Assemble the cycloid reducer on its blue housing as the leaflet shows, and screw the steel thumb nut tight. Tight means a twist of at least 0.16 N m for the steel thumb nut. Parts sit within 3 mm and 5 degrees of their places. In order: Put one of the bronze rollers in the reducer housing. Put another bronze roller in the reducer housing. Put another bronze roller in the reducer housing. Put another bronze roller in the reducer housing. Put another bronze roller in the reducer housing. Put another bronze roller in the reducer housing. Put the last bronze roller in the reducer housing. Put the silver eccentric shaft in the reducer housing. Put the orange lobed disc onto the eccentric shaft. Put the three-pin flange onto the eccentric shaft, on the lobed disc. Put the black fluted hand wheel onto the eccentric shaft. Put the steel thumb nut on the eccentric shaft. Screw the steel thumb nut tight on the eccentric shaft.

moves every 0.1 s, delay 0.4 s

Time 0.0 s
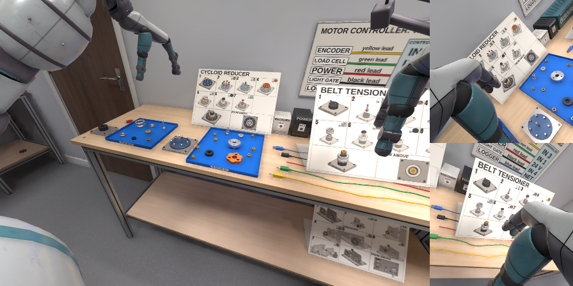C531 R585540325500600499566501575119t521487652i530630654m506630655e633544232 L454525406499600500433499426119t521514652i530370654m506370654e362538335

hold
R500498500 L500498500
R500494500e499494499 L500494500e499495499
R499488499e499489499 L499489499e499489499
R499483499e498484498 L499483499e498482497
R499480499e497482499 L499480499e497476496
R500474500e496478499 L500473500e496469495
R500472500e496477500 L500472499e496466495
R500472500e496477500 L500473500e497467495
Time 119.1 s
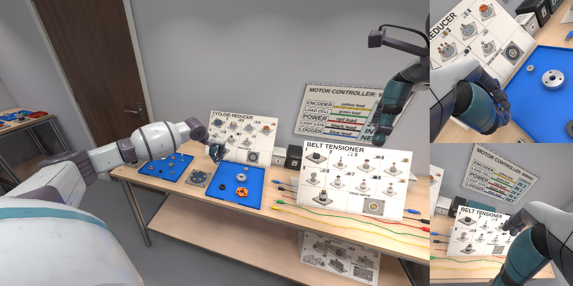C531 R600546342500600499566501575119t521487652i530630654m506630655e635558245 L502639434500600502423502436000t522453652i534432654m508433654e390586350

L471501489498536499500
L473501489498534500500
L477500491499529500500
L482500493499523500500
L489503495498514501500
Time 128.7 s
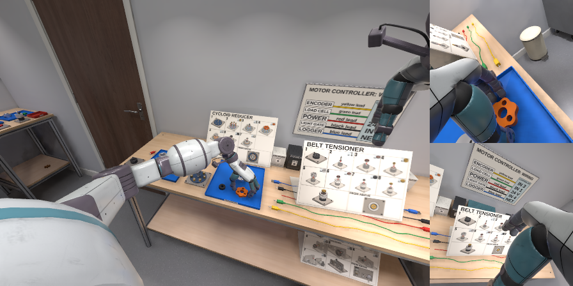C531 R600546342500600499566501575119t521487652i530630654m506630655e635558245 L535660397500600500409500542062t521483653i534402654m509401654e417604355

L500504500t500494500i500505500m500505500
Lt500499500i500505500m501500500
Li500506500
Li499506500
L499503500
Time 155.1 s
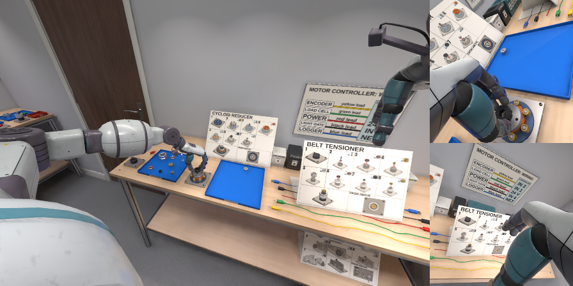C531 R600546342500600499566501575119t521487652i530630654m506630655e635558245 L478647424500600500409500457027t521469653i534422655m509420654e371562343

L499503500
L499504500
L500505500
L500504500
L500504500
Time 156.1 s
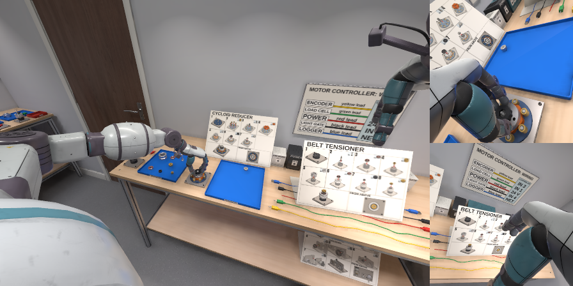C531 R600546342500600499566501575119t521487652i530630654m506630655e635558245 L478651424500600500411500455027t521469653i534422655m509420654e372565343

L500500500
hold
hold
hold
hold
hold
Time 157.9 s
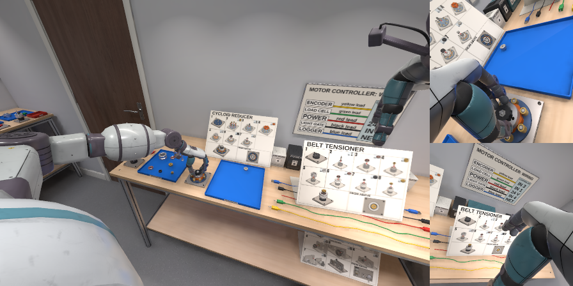C531 R600546342500600499566501575119t521487652i530630654m506630655e635558245 L478651424500600500411500455033t521472654i534419655m509417655e372565343

L503485501
L510478502500502500500
L522479505500504500500
L538487509500507500500
L550497513500508499500
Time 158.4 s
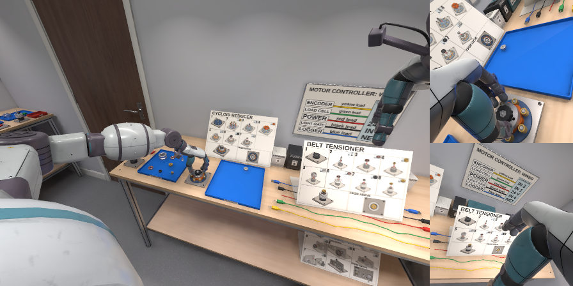C531 R600546342500600499566501575119t521487652i530630654m506630655e635558245 L478650424500600500411500455038t521472654i534413655m509413655e372565343

L555500514500509499500
L555500514500509500500
L554500513501510500500
L554499513501510500500
L554500512501509499500
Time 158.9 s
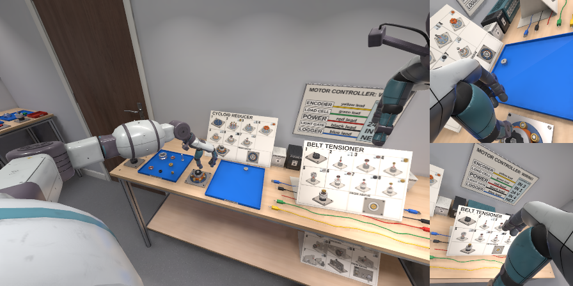C531 R600546342500600499566501575119t521487652i530630654m506630655e635558245 L492643427500600500407500462038t521471654i534413655m509413655e381579347

L554500513501509499500e557513518
L553503513501509499500e557508516
L551506513501509500500
L545514510501508500500
L534521508500507500500
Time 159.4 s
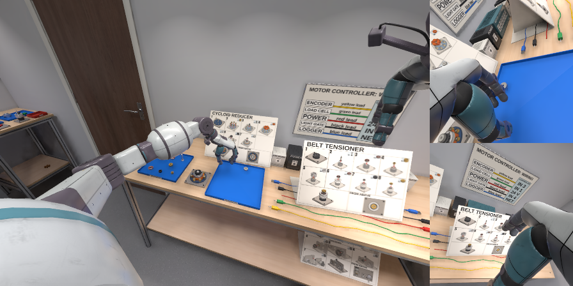C531 R600546342500600499566501575119t521487652i530630654m506630655e635557245 L519642434501600500402501479038t521471654i534413655m509413655e409596356

L520525505500505499500
L508523503501504499500
L501518500
L499510500
L500504500
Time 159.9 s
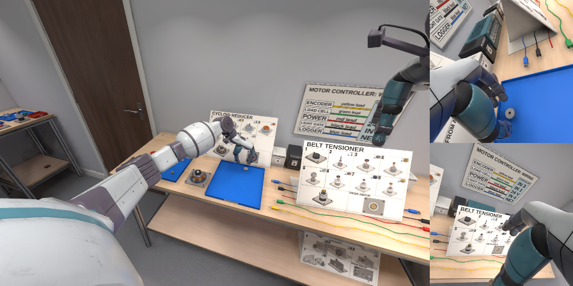C531 R600546342500600499566501575119t521487652i530630654m506630655e634558245 L543648439502600500400502494038t521471654i534413655m509413655e437600362

hold
hold
hold
hold
L501502500
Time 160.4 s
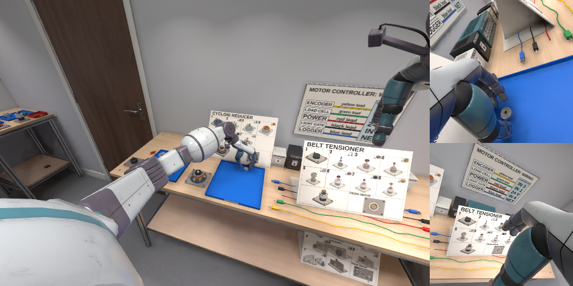C531 R600546342500600499566501575119t521487652i530630654m506630655e635558245 L545655440503600500400503497038t521471654i534413655m509413655e442602361

L503504500
L504505500
L502505500
L500505500
L499505500
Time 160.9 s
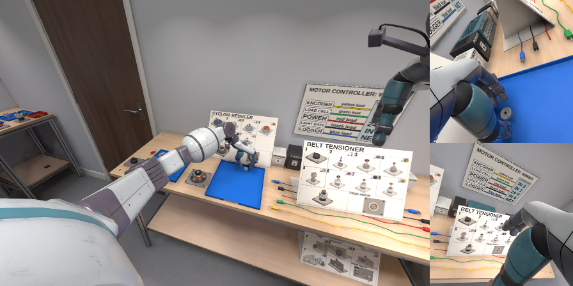C531 R600546342500600499566501575119t521487652i530630654m506630655e635558245 L546656440503600500400503497038t521471654i534413655m509413655e442602361

L500505501
L500505501
L500505500
L500504500
L500503500
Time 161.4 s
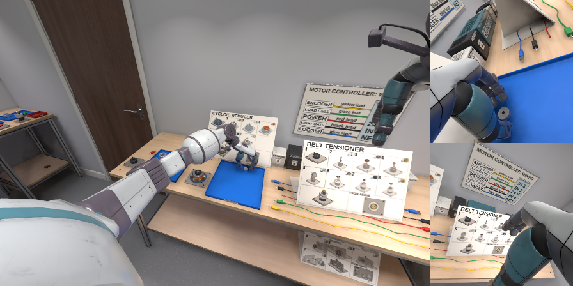C531 R600546342500600499566501575119t521487652i530630654m506630655e635558245 L547659440503600500400503497038t521471654i534413655m509413655e443603361

L500502500
L500500500
hold
hold
hold
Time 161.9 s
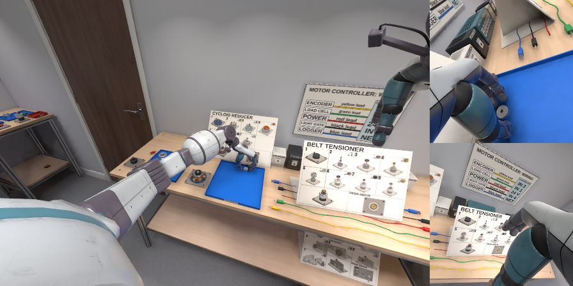C531 R600546342500600499566501575119t521487652i530630654m506630655e635558245 L546660440503600500400503497038t521471653i534413655m509413655e443604361

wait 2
Lt500496500i500506500m500504500
Lt500494500i500507500m500505500
Li500507500m500505500
Lt500495500i500507500m500505500
Lt500495500i500507500m500505500
Lt500495500i500507500m500505500
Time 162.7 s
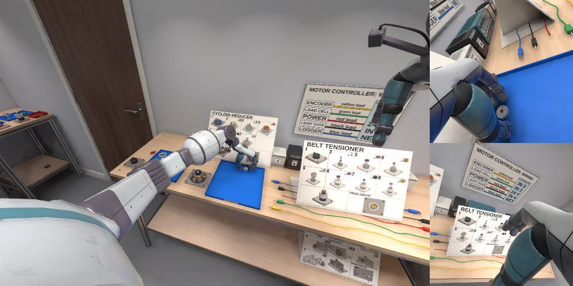C531 R600546342500600499566501575119t521487652i530630654m506630655e635558245 L546660440503600500400503497037t521471654i534414655m509414655e443604361

Lt500495500i499508500m500506500
Lt500499500i499502499m500506500
L500501500t500495499i499504498m500501499
Lt501491497i499505498m500502498
L500502500t501488497i499506498
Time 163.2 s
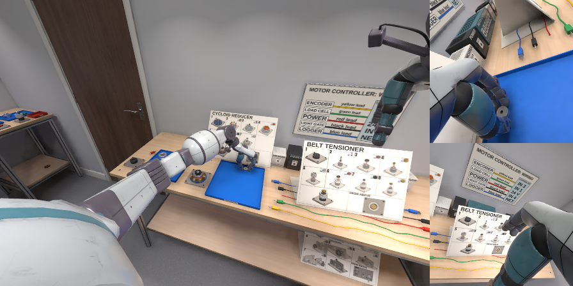C531 R600546342500600499566501575119t521487652i530630654m506630655e635558245 L546660440503600500400503497020t521463654i534424656m509422655e443604361

Lt501490498i499505499
Lt501491498m500503499
Lt501490497i499506498m500504498
Lt501489497i499507498
hold
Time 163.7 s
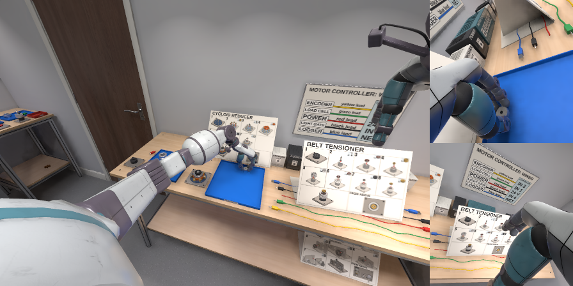C531 R600546342500600499566501575119t521487652i530630654m506630655e635558245 L546660440503600500400503497018t521463654i534426655m509424655e443604361

Li499506498
hold
hold
L500495500
L500489500500499500500
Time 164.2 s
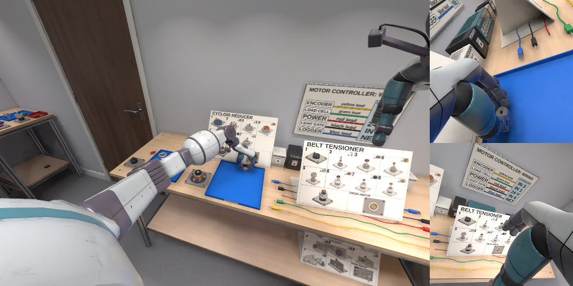C531 R600546342500600499566501575119t521487652i530630654m506630655e635558245 L546660440502600500400502497017t521463653i534427655m509424654e443604361

L499481500500493500500
L497477499500486500500
L490473498500479500500
L483472496500474500500
L475476494500470499500
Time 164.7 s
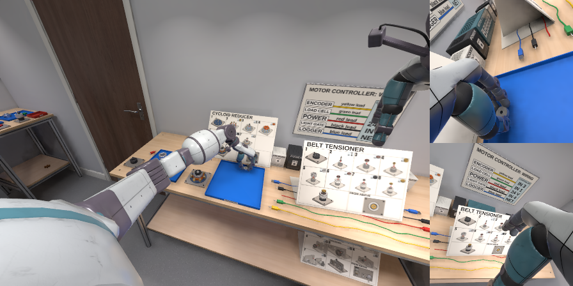C531 R600546342500600499566501575119t521487652i530630654m506630655e635558245 L546658440502600500400502497017t521462653i534427655m509424654e443603361

L470483491500469499500
L465491490500469500500
L464495491500469500500
L463498491500469500500
L463500490500469500500
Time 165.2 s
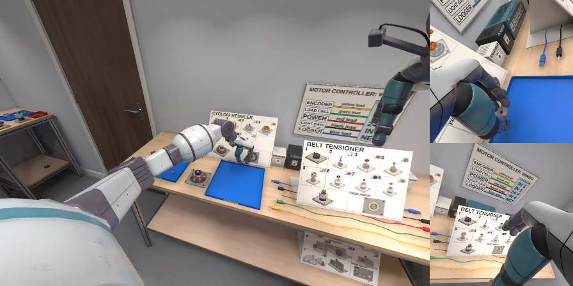C531 R600546342500600499566501575119t521487652i530630654m506630655e635558245 L540646439502600501408502460017t521462653i534427655m509424654e427601360

L463500490500469500500
L463501490499469500500t503489497
L463501491499469501500
L463501491499468501500
L463501491500468501500e490499495
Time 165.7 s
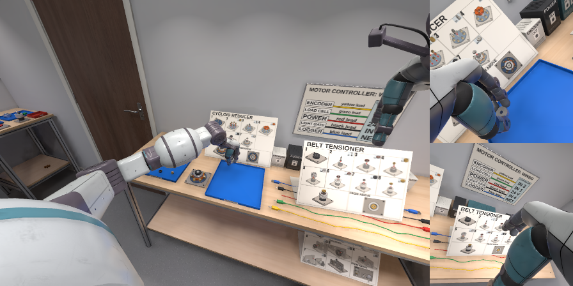C531 R600546342500600499566501575119t521487652i530630654m506630655e635558245 L522643434502600503442503418017t521462653i534427655m509424654e407599353

L463501491499468501500
L463501491499469502500
L464501491499469502500
L464501491499470502500
L466501491499471501500
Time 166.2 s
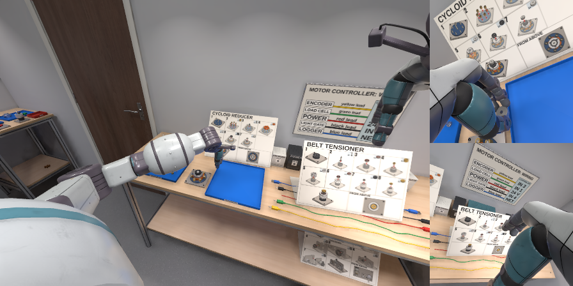C531 R600546342500600499566501575119t521487652i530630654m506630655e635558245 L503643430501600503493504400017t522462653i535426655m509424654e397599349

L471501493499475501500
L478502494498481502500
L487505497498488502500
L494509498e502502500
Le501500500
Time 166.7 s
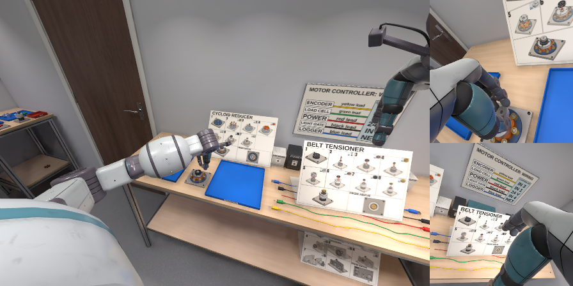C531 R600546342500600499566501575119t521487652i530630654m506630655e635558245 L485642425500600504544503410017t522462653i535426655m509424654e394600346

L500503500
hold
hold
hold
L500501500
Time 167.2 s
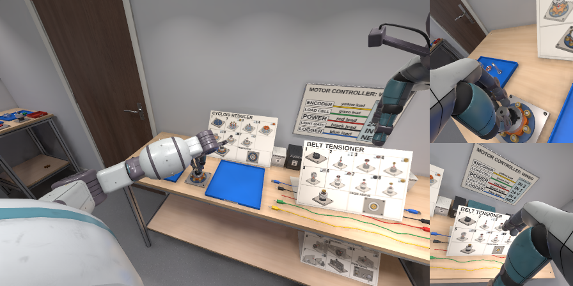C531 R600546342500600499566501575119t521487652i530630654m506630655e635558245 L478645424498600502560503420017t522462653i535426655m509424654e395602345

L499503501
L499504501
L500504500
L500503500
L500503500
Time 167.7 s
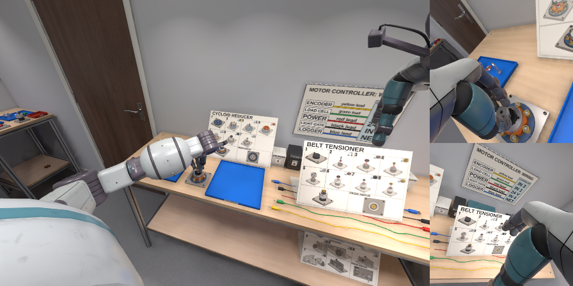C531 R600546342500600499566501575119t521487652i530630654m506630655e635558245 L479645424498600502560503420017t522462653i535426655m509424654e396602345

L500502500
L500503499
Lt500490498
L500500500
hold
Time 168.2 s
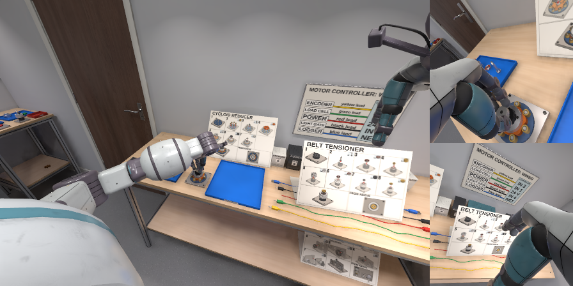C531 R600546342500600499566501575119t521487652i530630654m506630655e635558245 L478647424498600502560503420017t522462653i535426655m509424654e396603345

hold
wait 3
L500501499500512500500
L499501498500526500500t501488497i498507498
L498501498500541500500
L498501499500549499500e447438490
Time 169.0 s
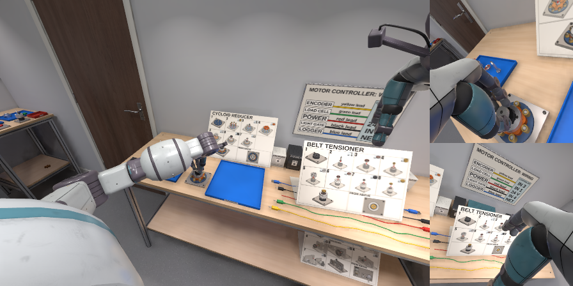C531 R600546342500600499566501575119t521487652i530630654m506630655e635558245 L478647424498600502560503420017t522462653i535426655m509424654e396603345

L498501499500553499500
L498501499500554499500
L498501499499548499500
L498501500499539498500e487443502
L498501500499531498500
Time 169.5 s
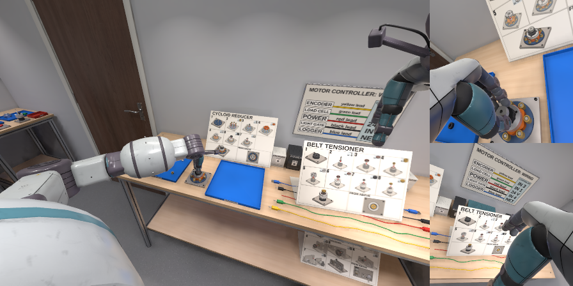C531 R600546342500600499566501575119t521487652i530630654m506630655e635558245 L478647424498600503506503400017t522461653i534426655m509423654e381589342

L498501500499528498500
L498501501499527499500
L498501501500527499500
L499501501500527499500
L499501501500527500500
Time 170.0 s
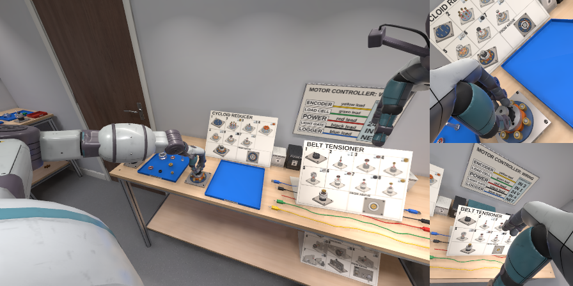C531 R600546342500600499566501575119t521487652i530630654m506630655e635558245 L478647423500600502439502420016t522461653i534425655m509422654e369559342

L499501501499527500500
L499501502499530500500e512531504
L499502502499534500500
L499501502500537500500t500490497i498509497m500506498
L500502501499540500500
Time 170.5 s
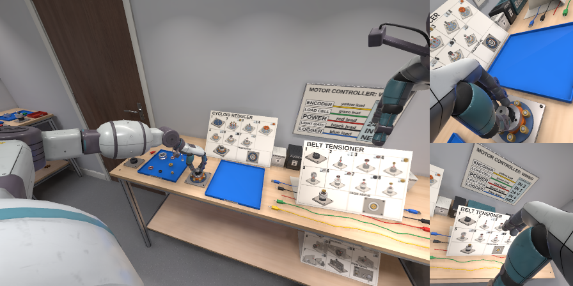C531 R600546342500600499566501575119t521487652i530630654m506630655e635558245 L478647423502600502410502456017t522461653i534425655m509423654e370561342

L500501501499545501500
L501501502499549501500
L501501502500552501500
L501501501500552502500e561513530
L501501501500547502500
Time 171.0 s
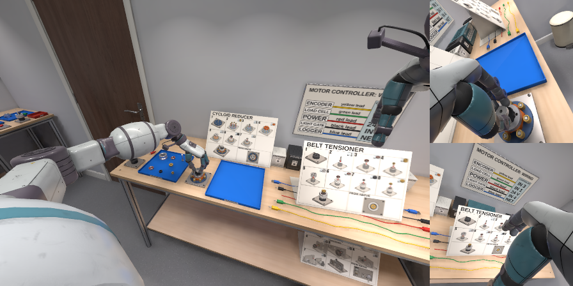C531 R600547342500600499566501575119t521487652i530630654m506630655e635558245 L478648424503600500401503517017t522461653i534426655m509423654e380580346

L502501501499539502500e543497521
L502501501499524502500
L501500501500511502500
hold
hold
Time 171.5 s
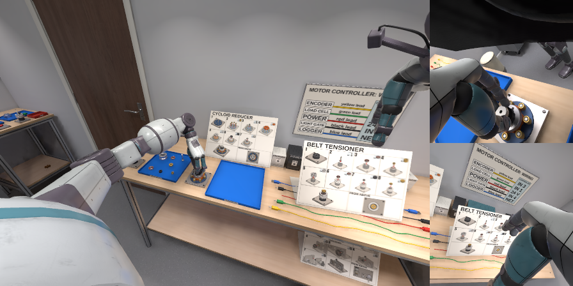C531 R600547342500600499566501575119t521487652i530630654m506630655e635558245 L478648424503600498447503585017t522462653i534426655m509424654e406590357

hold
L501501500500498501500t500493499i499504499m500502500
L501501500500494500500t500499500i500501500m500501500
L500501500500484500500t500501500i500499500m500499500
L500502500500473500500
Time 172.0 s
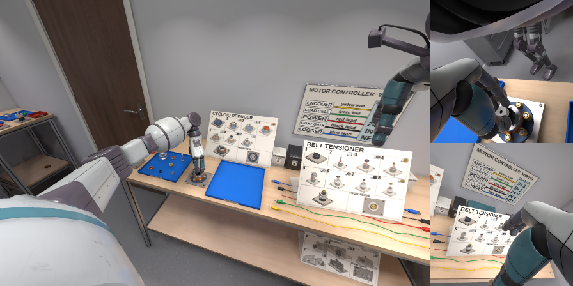C531 R600546342500600499566501575119t521487652i530630654m506630655e635558245 L478648425501600497460503592017t522462653i534426655m509424654e413589361

L499502500500461500500t500500499i500499500m500499500e458494483
L498501500500453499500t500501500i500499500m500499500
L498499500500448498500t500503500i500496500m500496500
L498499499501447498500t500507500i500489499m500491500
L499498499501450498500t500505500i499488499e446457476
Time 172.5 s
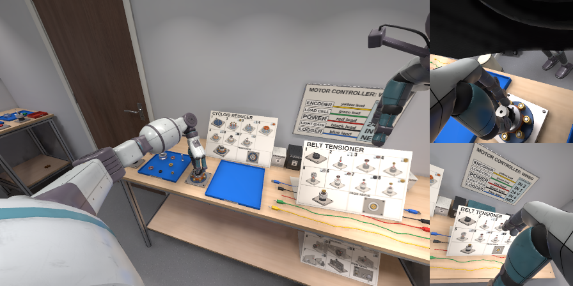C531 R600547342500600499566501575119t521487652i530630654m506630655e635558245 L478648424500600498437502578020t522464654i534425655m509423654e407590358

L500499499501456498500i499493499m500496500
L501499499501461498500i499499500
L501501499501464498500i500502500
L500500499501468498500
L500500499501472498500
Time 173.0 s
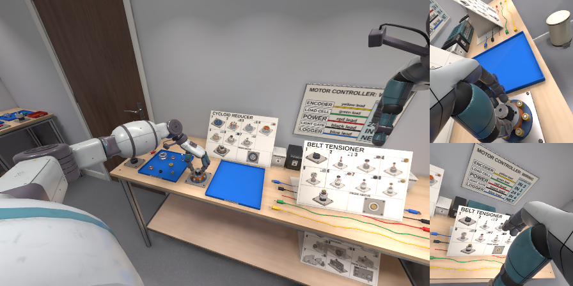C531 R600546342500600499566501575119t521487652i530630654m506630655e635558245 L478648424501600499400501503036t522470653i534413655m509414654e381578347

L500500499501474499500
L501499499501474500500
L501500499501474500500
L501500499501473500500
L501500500501472500500
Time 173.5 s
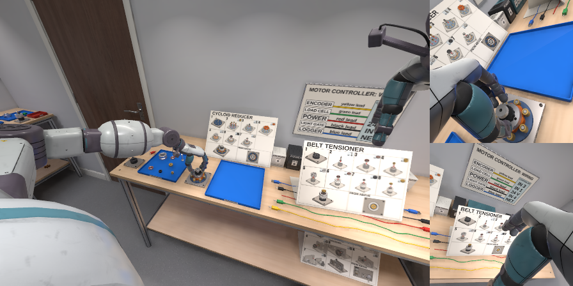C531 R600546342500600499566501575119t521487652i530630654m506630655e635558245 L477648424502600501414502448035t521470653i534414655m509414654e371560343

L501500500501471500500
L501500500501469500500
L501500500501461500500
L501500501500452501500
L501500500500448501500
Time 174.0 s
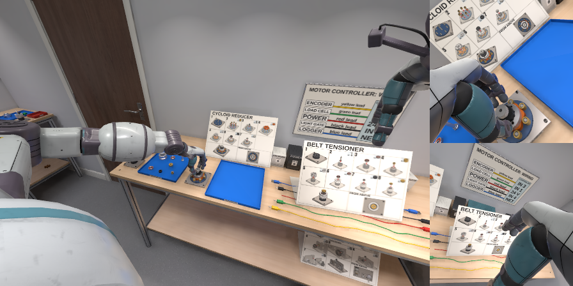C531 R600546342500600499566501575119t521487652i530630654m506630655e635558245 L478648423501600502447502415035t522470653i534414654m509414654e370557342

L502500500500447502500
L502500500501452502500
L502501500500459502500
L501500500500472503500
hold
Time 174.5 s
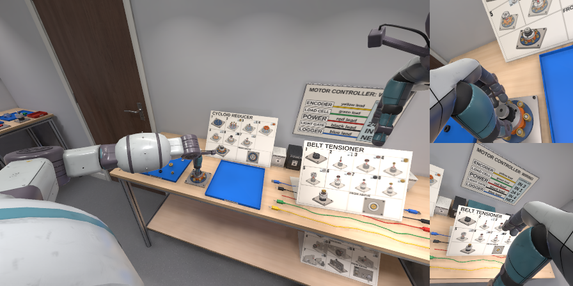C531 R600546342500600499566501575119t521487652i530630654m506630655e635558245 L478648424501600502519502402035t522470653i534415654m509414654e377578344

hold
L499500499500500501500
hold
Lt500498500i500502500m500502500
Lt500495500i500505500m500505500
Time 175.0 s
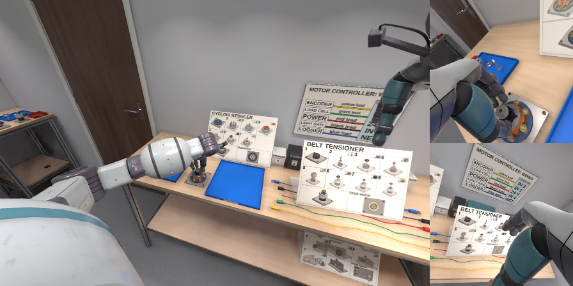C531 R600546342500600499566501575119t521487652i530630654m506630655e634558245 L478648424498600502564503423035t522470653i534415654m509414654e395599347

hold
Lt500495500i500505500m500505500
L500500500t500496500i500505500m500505500
Lt500496500i500505500m500505500
Lt500496500i500501500m500505500
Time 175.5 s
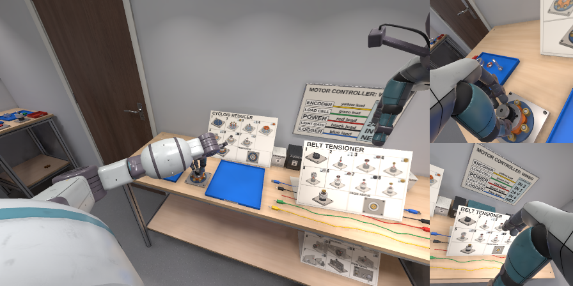C531 R600546342500600499566501575119t521487652i530630654m506630655e635558245 L478648424498600502564503423029t522467653i534418655m509417654e395599347

Lt499500500i500501500m500501500
Lt500496499i499503499m500501499
Lt500493498i499505499m499503498
L500501500500503500500
L500500500500514500500i499505499m500504499
L499500500500527500500m500504499
L498500500500540500500
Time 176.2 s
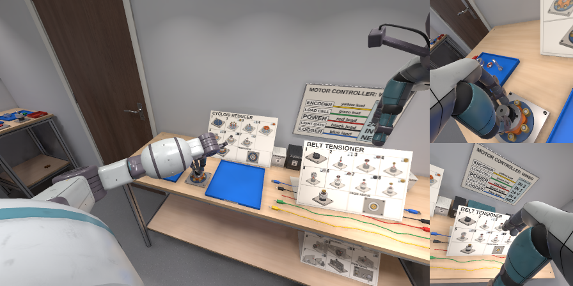C531 R600546342500600499566501575119t521487652i530630654m506630655e635558245 L478648424498600502564503423019t522462653i534422655m509423655e395599347

L498500499500548499500t501492498i500505499e452439490
L499500499500552499500t501490497
L499500499499553499500i499506498m500504498
L499500500499548498500
L499500500499539498500t500492498m500505498
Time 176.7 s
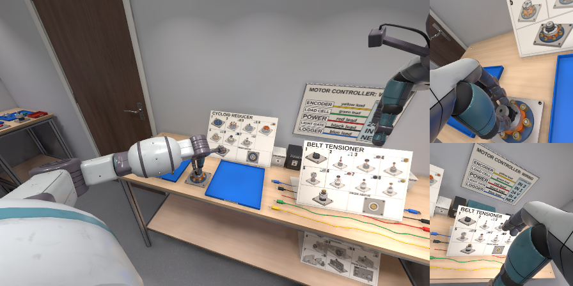C531 R600546342500600499566501575119t521487652i530630654m506630655e635558245 L478648424497600503527503404018t522462653i533423655m509424654e385590345

L499500500499531498500
L499500500499528498500
L499500500499528498500
L499500500500527499500
L500500500500526499500
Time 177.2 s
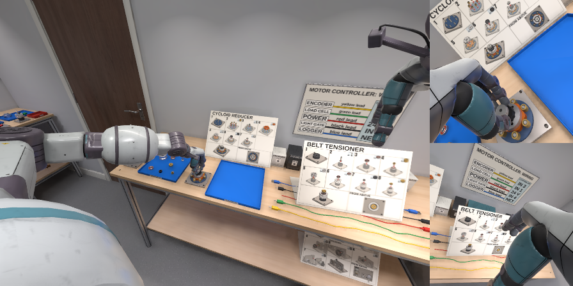C531 R600546342500600499566501575119t521487652i530630654m506630655e635558245 L478648423499600502446502416017t522461653i534423655m509424654e370559342

L500500500499525499500
L500500500499525500500e506513504
L500500500500528500500
L500500500500532500500
L500500500499536500500
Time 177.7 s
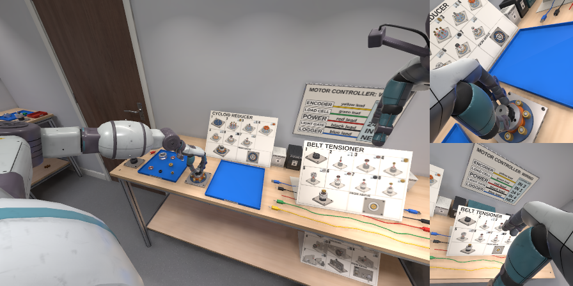C531 R600546342500600499566501575119t521487652i530630654m506630655e635558245 L478649424502600502417502445017t522461653i534423655m509424654e370558342

L500500501499539500500e527543511
L500500501499545500500
L500500501500551501500
L501501500500554502500
L501500500500555502500e564521530
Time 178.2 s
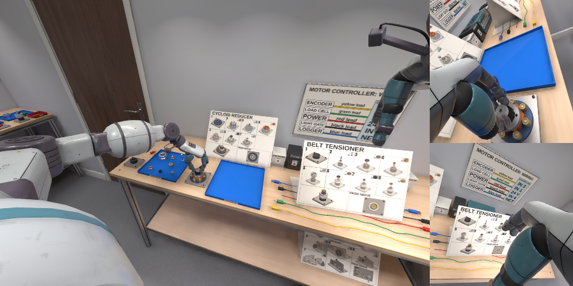C531 R600546342500600499566501575119t521487652i530630654m506630655e635558245 L478648424503600500400503496017t521461653i534423655m509424654e375569344

L501500500499549503500
L501500500499541503500
L500500500500526503500
L500499500500512502500
hold
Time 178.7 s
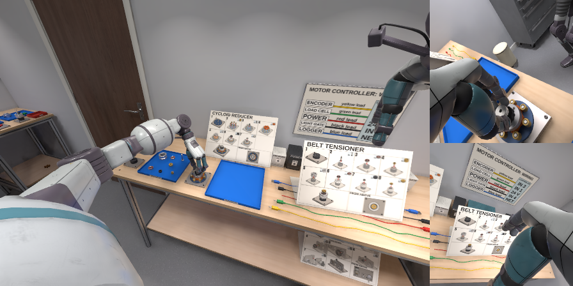C531 R600546342500600499566501575119t521487652i530630654m506630655e635558245 L478648424504600498434504575017t521461653i534424654m509424654e399587355

Lt500491498i499504499m500502499
Lt500490498m500503499
Lt500493498i500503499m500502499
L499500499500498501500t500498500i500501500m500501500
L499500499500493501500t500501500i500500499m500500499
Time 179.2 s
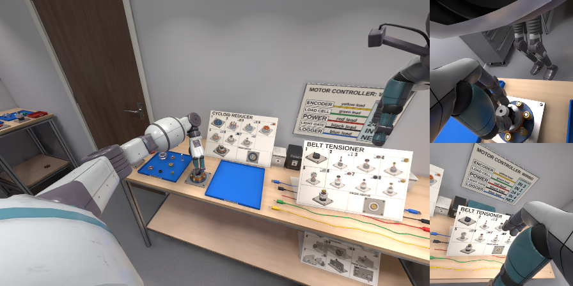C531 R600546342500600499566501575119t521487652i530630654m506630655e635558245 L478648424502600497461504592017t522462653i534424654m509425654e412589360

L499500500500482501500i500499500m500499500
L499500500501469500500t500501500i500499500m500499500
L498501499501457500500i500498500m500499500e451491480
L497500499500449499500t501503500i500496500m500496500
L497499499500445499500t500507499i500493500m500492500
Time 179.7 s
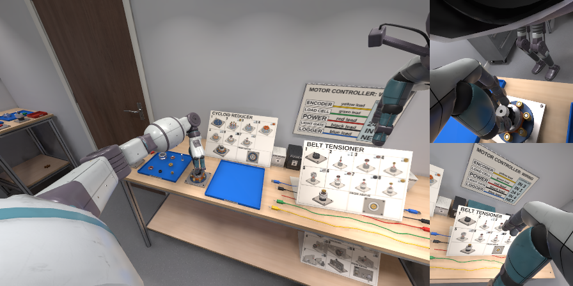C531 R600546342500600499566501575119t521487652i530630654m506630655e635558245 L478648424501600497455503589020t522464653i534424654m509424654e411589360

L498499499501445498500t500506499m500492500
L500498499501451498500t500503500i500496500
L500499499501458498500e463452484
L500499500501463498500
L500500500502466498500t500499500
